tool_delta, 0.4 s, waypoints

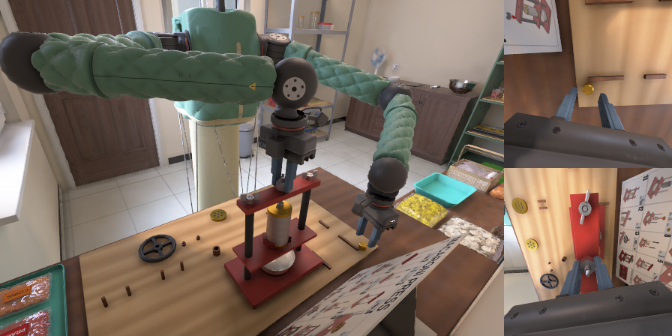R 75 294 467, 0 100 0, 70 0 -72, 23. L 344 518 540, 0 100 0, -33 0 95, 39. Base. Camera 571, 1 49 87, 100 -3 0

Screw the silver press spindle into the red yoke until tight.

R500500501501500605477 L500500500500500500500 B500500500
